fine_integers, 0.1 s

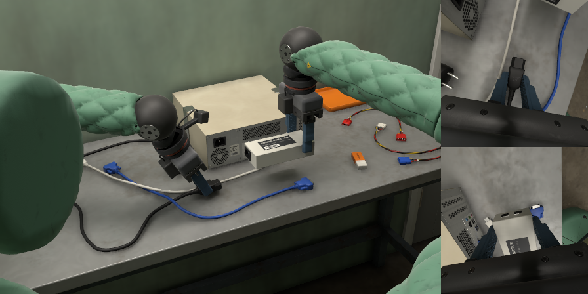R 860 -51 890, 0 -1 -100, -71 -70 0, 61. L 706 117 828, 33 -26 -91, -62 -78 0, 23. Camera -82 -306 1436, 78 37 -50, 40 -91 -5
86043,-5115,89000,28937,-12119,71,6147,70636,11662,82782,27720,-9633,6107,2318

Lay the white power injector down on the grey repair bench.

86091,-5099,89005,28952,-12120,19,5148,72632,9949,84189,27183,-10743,6005,0
